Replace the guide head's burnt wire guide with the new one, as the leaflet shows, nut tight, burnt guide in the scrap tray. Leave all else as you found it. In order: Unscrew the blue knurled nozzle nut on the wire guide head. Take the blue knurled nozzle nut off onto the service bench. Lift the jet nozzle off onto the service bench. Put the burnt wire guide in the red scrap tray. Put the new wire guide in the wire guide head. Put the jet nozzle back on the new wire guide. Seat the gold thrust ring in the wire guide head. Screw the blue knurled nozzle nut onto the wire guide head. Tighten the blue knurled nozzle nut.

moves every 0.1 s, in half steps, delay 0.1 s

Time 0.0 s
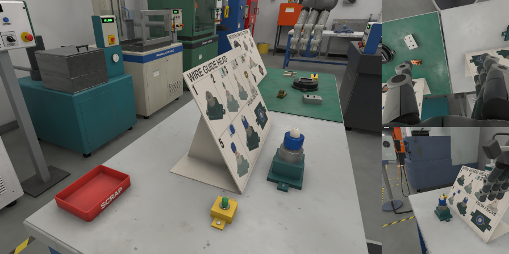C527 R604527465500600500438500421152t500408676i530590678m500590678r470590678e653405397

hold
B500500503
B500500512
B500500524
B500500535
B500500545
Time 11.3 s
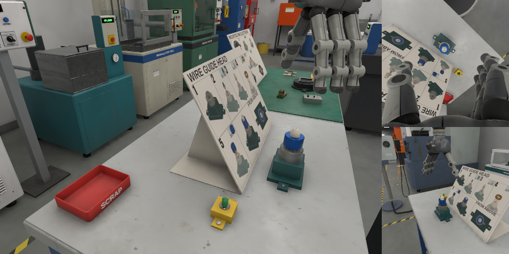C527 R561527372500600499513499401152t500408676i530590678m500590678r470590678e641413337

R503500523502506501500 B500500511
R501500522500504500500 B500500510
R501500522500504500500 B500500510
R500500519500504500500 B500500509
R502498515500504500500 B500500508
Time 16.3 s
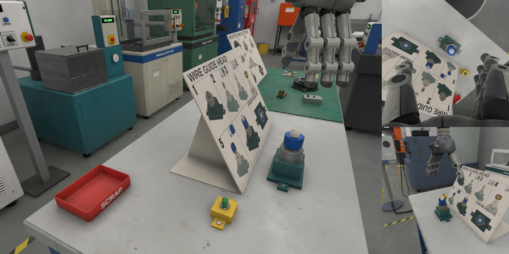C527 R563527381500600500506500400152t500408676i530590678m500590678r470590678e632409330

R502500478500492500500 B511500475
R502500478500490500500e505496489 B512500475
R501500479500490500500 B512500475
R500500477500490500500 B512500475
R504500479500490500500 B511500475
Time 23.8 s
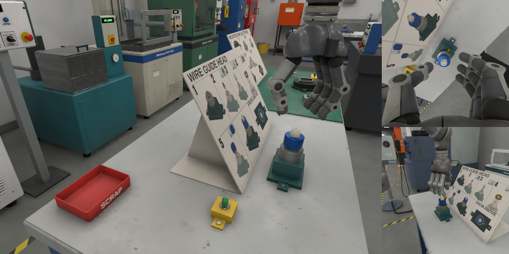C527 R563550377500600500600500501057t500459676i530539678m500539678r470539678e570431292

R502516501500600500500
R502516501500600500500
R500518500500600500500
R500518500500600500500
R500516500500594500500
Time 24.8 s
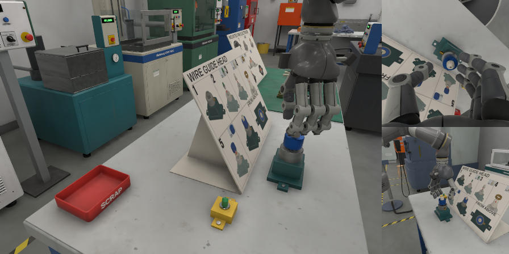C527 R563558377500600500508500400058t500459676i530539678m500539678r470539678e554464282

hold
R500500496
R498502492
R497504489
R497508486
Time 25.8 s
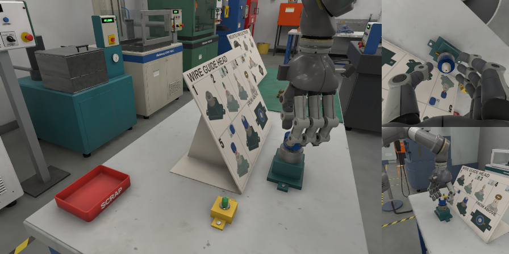C527 R563564374500600500508500400058t500459676i530539678m500539678r470539678e553468280

R500516500t500512500i500488500m500488500r500488500
R500510500t500512500i500488500m500488500r500488500
Rt500501500i500500499m500499500r500500499
R501502503t500507497i500498499m500494498r500498499
Rt500516493i500494497m500489496r500494497
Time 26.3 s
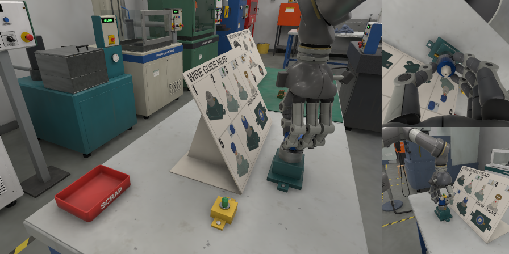C527 R563567374500600500508500400040t500469676i530527678m500533679r470527678e552471280

R500502500t500523491i500489497m500484495r500489497
Rt500521492
Rt500522493i500493499m500480496r500493499
Rm500479495
R500500496500492500500m500478495
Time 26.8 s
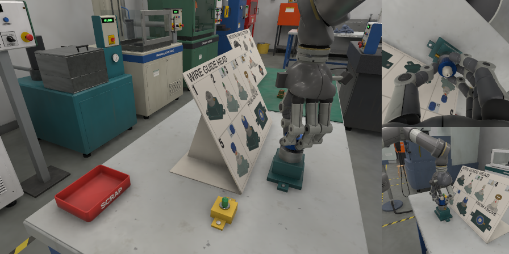C527 R563568375500600500508500400037t500473674i530516675m500534678r470516675e552471281

R500500496500454500500
R499500495500412500500t500521492
R499500495502394501500
R499500495502390501500
R500500493501390498500i500499500m500477494r500498499
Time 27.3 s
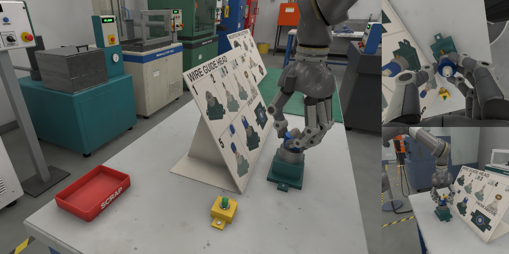C527 R562567375500600500567500426037t500474675i530514675m500534679r470515675e554461284

R500500493501390498500
R501500494502390501500
R501500494499390502500
R503500495500390500500
R505500496500390500500t500523492i500498500m500474494r500498500
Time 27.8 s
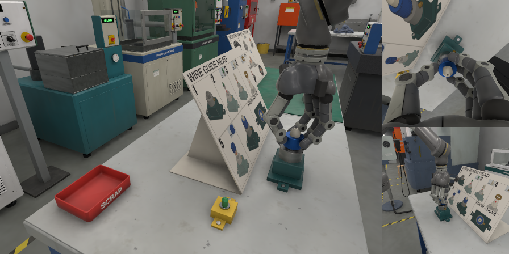C527 R561567374500600500598500521037t500474675i530514675m500534679r470514674e560445291

R505500496499392502500e530446539
R507500497499392502500
R505500499500390500500
R507502500500390500500
R506502501499390502500
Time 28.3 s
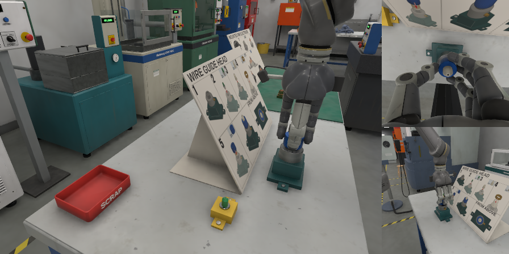C527 R562567372500600501531499595037t500474675i530513675m500534679r470514675e569430301

R505500503497390501500
R505500503498390499500
R502502504500392500500e530474546
R502502504500392500500
R501500505498390499500t500522491i500499499m500473492r500498499
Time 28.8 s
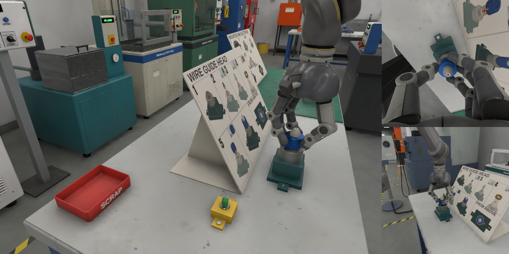C527 R563567373500600501434499575037t500475675i530513675m500535679r470514675e579419314

R500502504498390499500
R500502504498390499500
R498500503498390499500
R498502503498390499500e519492535
R496502502500390500500
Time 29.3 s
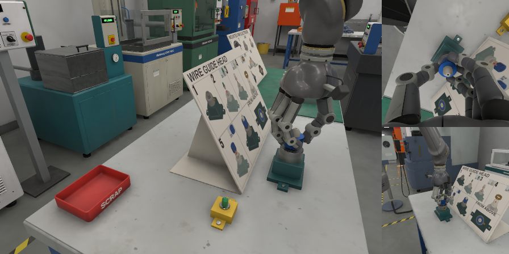C527 R564567374500600500402500481037t500475675i530513674m500534679r470513674e588414327

R495500501500390500500
R495500501501390498500
R496502500501390498500
R495502497500392500500
R495502497500392500500
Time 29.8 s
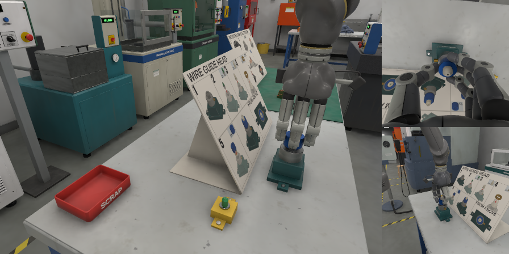C527 R563567375500600500468500405037t500474675i530513674m500534679r470513674e594412336

R496502495501390498500e514500520
R496500495501398498500t500516494m500479495
R499502495500436500500t500506498m500493499r500499500
R500502496500476500500t500499500i500501500m500501500r500501500
R502502497500498500500t500498500i500503500m500502500r500503500
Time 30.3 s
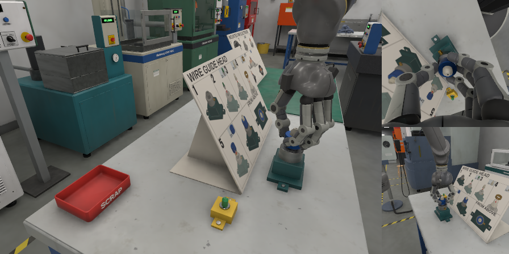C527 R562567375500600500545500411038t500473675i530512674m500535679r470513674e599412342

R501502498500514500500t500498500i500504500m500503500r500504500e504500505
R501500498500552500500t500497500i500505501m500504500r500505501
R503500499500590500500t500489500i500518503m500509500r500518503
R504500498500606500500t500487500i500519503m500505499r500518503
R503500499500608500500t500491500i500516502m500501499r500515502
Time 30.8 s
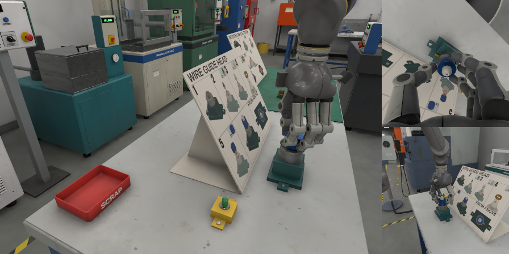C527 R562567374500600500499500400053t500465676i530525676m500542679r470525676e598412341

R503500499500608500500t500497500i500509501m500496499r500508501
R504500498501606498500m500496500
R504500498501606498500
R501500498500606500500m500498500r500502500e474506466
R501500498500606500500r500501500
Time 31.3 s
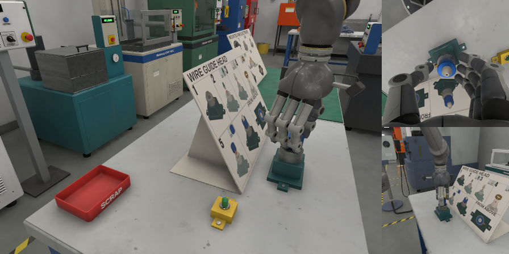C527 R563567374500600500413500450056t500460676i530537678m500539678r470536678e593413333

R500500496500606500500
R500500496500608500500
R499500497500608500500
R497500498500606500500e468516457
R498500499500606500500
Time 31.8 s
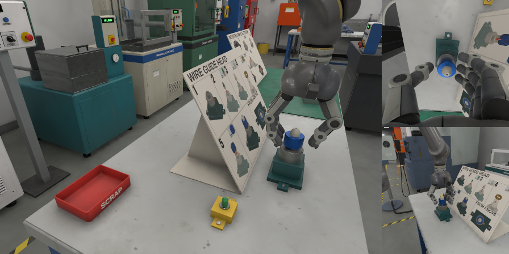C527 R563567373500600500413500549055t500460676i530537678m500538678r470537678e586416324

R499500497500606500500
R498500499500606500500
R497500498500606500500
R497502498501606498500
R497502501501606498500e459540447
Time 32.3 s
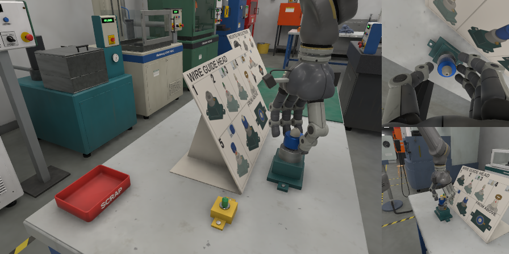C527 R563567373500600500498500600055t500460676i530537678m500538678r470537678e577422312

R496500502500608500500
R497500501500606500500
R499500502500606500500
R499500502502606501500
R499502502502606501500
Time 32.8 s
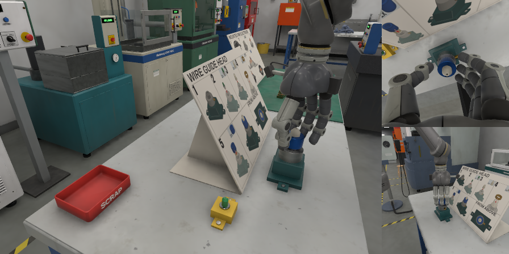C527 R562567373500600500585500552055t500460676i530537678m500538678r470537678e567434298

R501502503500608500500
R501500503500608500500e471562463
R501500503500606500500
R501500503500606500500
R502500504500606500500
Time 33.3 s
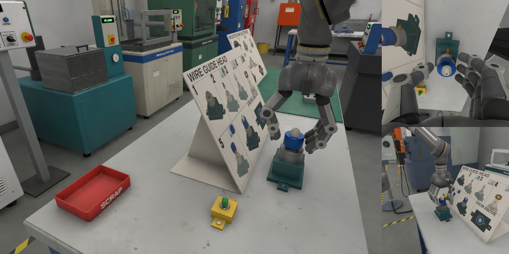C527 R562567374500600500588500453055t500460676i530537678m500538678r470537678e559450287

R503502502500606500500t500504500i500497500m500496500r500496500
R504502500500608500500t500512500i500489500m500488500r500488500
R502500501500600500500m500488500
R502500501500560500500t500501500i500501500m500499500r500501500
R499500502499520502500t500502499i500502500m500498499r500502500
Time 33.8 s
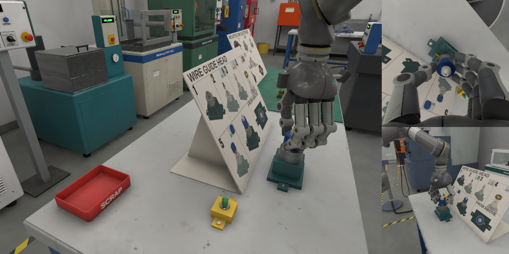C527 R563567374500600500512500401040t500469676i530528678m500532679r470527678e553466281

Rt500511496i500498499m500493497r500497498
Rt500521492i500490497m500487496r500490497
R500500500500490500500
R499500497500452500500t500518494i500492498m500484496r500492498
R498498496500412500500t500515496i500496500r500496500
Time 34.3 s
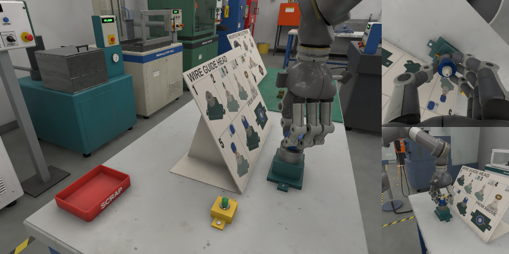C527 R562567375500600500516500401038t500473674i530523675m500533678r470522675e553467281

R498498496500394500500t500513497m500484497
R499498495500390500500i500500501r500500501
R500498496500390500500t500512497m500485497
R500500496502390501500i500501500r500501500
R501500494502390501500t500511496i500501500
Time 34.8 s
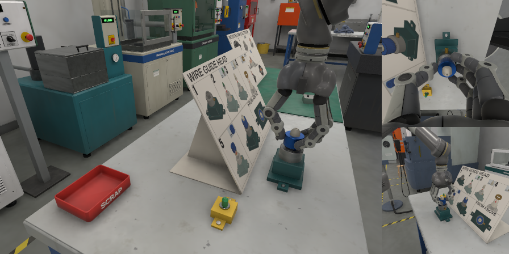C527 R562567374500600499592500460038t500473675i530520676m500533679r470519676e558451288

R503500495501390498500t500513496i500499500m500483496r500499500
R502500497501390498500e528450531
R502500497500390500500
R504500498500390500500
R505500499500392500500
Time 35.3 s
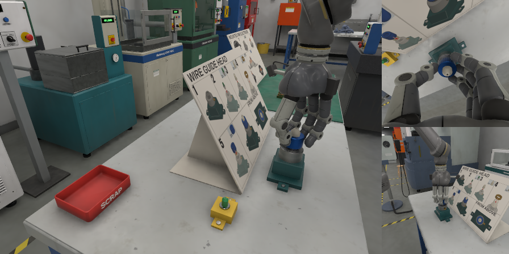C527 R562567373500600500581500559038t500473675i530520676m500533679r470519676e565436296

R505500499500392500500
R504500500500392500500
R504500500500392500500
R504500500500392500500e530468546
R503500502498392499500
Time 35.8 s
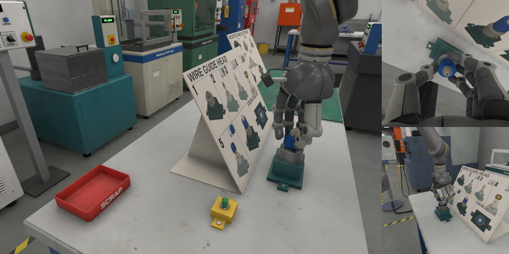C527 R563567373500600500489500599038t500473675i530519676m500534679r470519676e576423309

R503500502498392499500
R502500504500392500500
R502500504500392500500
R501500503500394500500
R500500504498394499500
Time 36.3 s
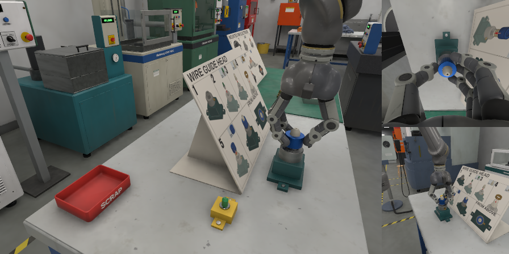C527 R564567373500600501409500541038t500473675i530519676m500534679r470519676e585416322

R498500503498392499500e522492532
R498500503500392500500
R499500502500392500500
R497500501498392499500
R497500501498392499500
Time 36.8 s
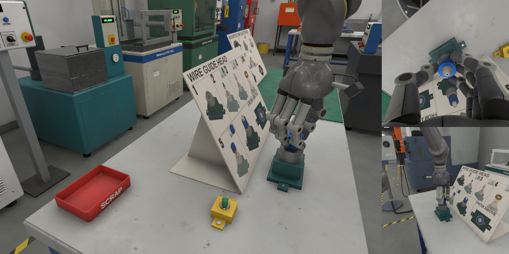C527 R563567374500600500419500442038t500473675i530519676m500534679r470519676e592413332

R497500501500392500500
R497500498500394500500
R497500498500394500500e515498521
R497500498500392500500
R498500496500398500500t500509497m500487497
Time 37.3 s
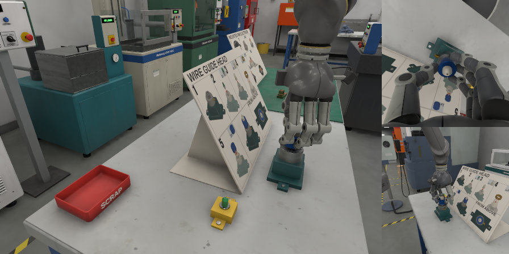C527 R562567375500600500509500400038t500473675i530519676m500533679r470519676e598412340

R499500497500438500500t500503499m500496499
R501500498500480500500t500499500i500501500m500501500r500501500
R501500498500500500500t500498500i500502500m500502500r500502500
R501500498500514500500t500497500i500504500m500503500r500504500e503500507
R503502499500552500500t500496500i500505500m500504500r500505500
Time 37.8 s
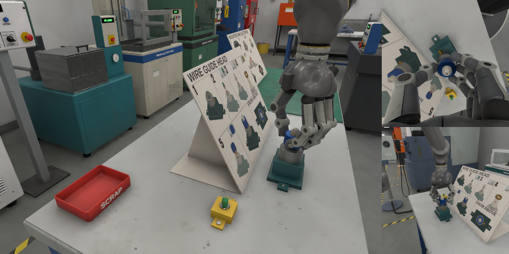C527 R562567374500600500544500410042t500470675i530521676m500535679r470520676e600412343

R504502500500590500500t500490500i500513501m500507499r500514501
R503500499500606500500i500513502m500503499r500514502
R501498498500608500500i500511502m500499500r500511502
R503500499500608500500m500497500r500506501
R503500499500608500500
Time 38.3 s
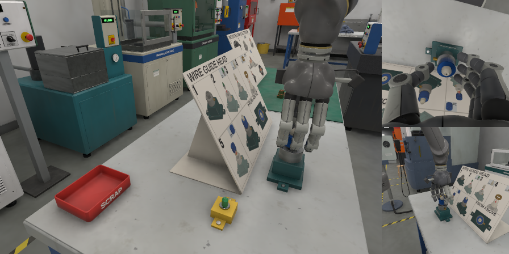C527 R563567374500600500459500409056t500461675i530535678m500539678r470535678e597412339

R502500497500606500500
R502500497500606500500i500501500e475506464
R501500498500606500500
R499500497500608500500
R499500497500608500500
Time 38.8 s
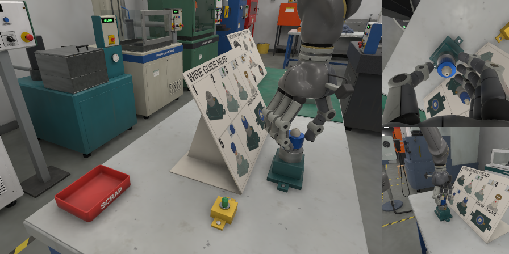C527 R563567374500600500401500489055t500460675i530537678m500538678r470537678e591413331

R499500497500606500500
R499500497500606500500
R499500497500606500500
R499500497500606500500e465522453
R497500498500606500500
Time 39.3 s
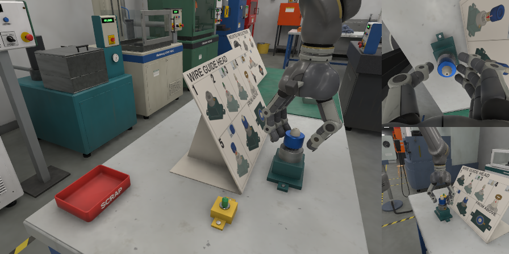C527 R563567373500600500440500580055t500460675i530537678m500538678r470537678e584416321

R497500498500608500500
R497500501500606500500
R497500501500606500500
R497500501500606500500
R497502501500606500500
